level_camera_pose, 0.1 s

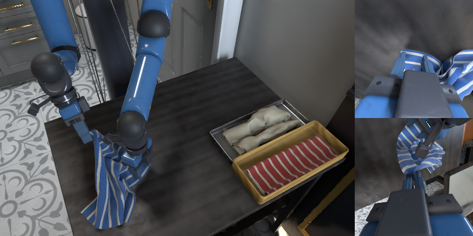R -269 639 479, 26 92 -29, 39 -38 -84, 10. L -122 775 452, 0 100 1, -45 1 -90, 42. Base. Camera 790, 0 76 65, 100 1 0
R433660370526592471539462416010 L470694363500600501455501410042 B500500500

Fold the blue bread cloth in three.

R433660370526592471539462416009 L470695363
